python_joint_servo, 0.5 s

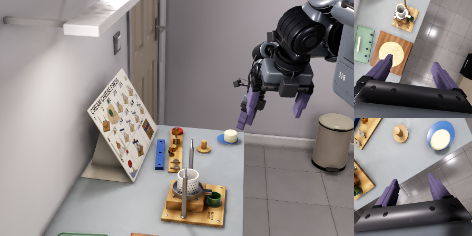R joints -54 47 42 130 -76 -31 -50, 225 -460 144, 23 1 -97, -64 -75 -16, 70. L joints 132 56 -101 125 -73 39 -107, 378 173 503, 1 -35 -94, -99 9 -4, 94. Torso joints 586. Base. Camera 729 1018 907, -14 -89 -44, -99 15 3
right.servo_j([-0.943, 0.814, 0.739, 2.264, -1.326, -0.535, -0.868])
right.gripper.move(0.070)
left.servo_j([2.312, 0.978, -1.767, 2.186, -1.278, 0.680, -1.863])
left.gripper.move(0.094)
torso.move(0.586)
base.move(0.000, 0.000, 0.000)

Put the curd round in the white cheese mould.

right.servo_j([-0.900, 1.091, 0.634, 1.834, -1.290, -0.358, -0.732])
right.gripper.move(0.067)
left.servo_j([2.311, 0.978, -1.768, 2.187, -1.277, 0.677, -1.863])
torso.move(0.587)
